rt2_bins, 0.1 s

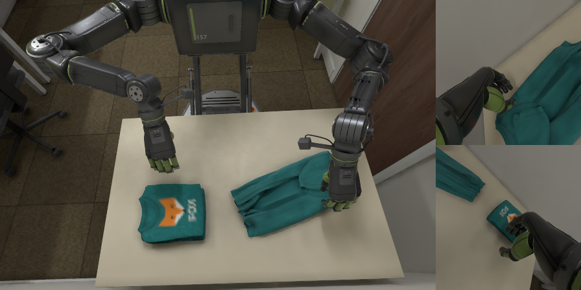R 495 -134 115, 0 1 -100, 98 21 0, 40, tips 15 19 125, 21 74 125, 4 74 126, -13 75 122, -28 76 109. L 610 299 85, 0 1 -100, -100 -3 0, 20, tips 15 -29 124, 21 -64 125, 4 -64 125, -13 -65 122, -28 -67 110. Base. Camera 781 25 780, -44 -3 -90, 1 100 -4

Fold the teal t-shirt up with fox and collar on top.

0 128 128 128 128 128 128 148 128 128 128 128 128 128 128 128 128 128 128 128 128 128 128 128 128 128 128 128 128 202 128 128 128 128 128 128 128 128 128 128 128 128 128 128 128 128 147 129
